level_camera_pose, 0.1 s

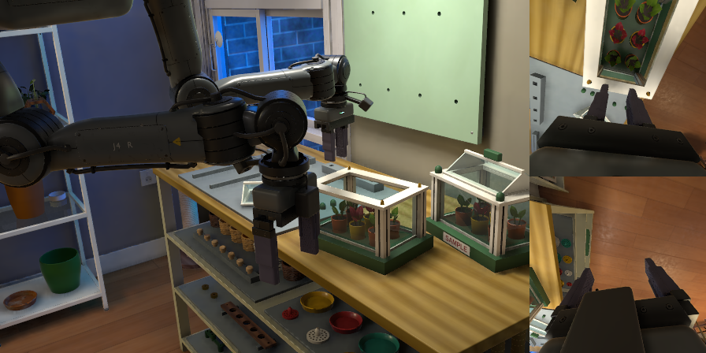R 8 390 766, 0 100 0, -59 0 -81, 94. L 145 427 1390, 0 100 0, -73 0 -68, 34. Base. Camera 643, -2 32 95, 100 7 0
R502597441500600500441500419094 L536607598500600500427500432034 B500500500

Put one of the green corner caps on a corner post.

L524607603500600500428500431034
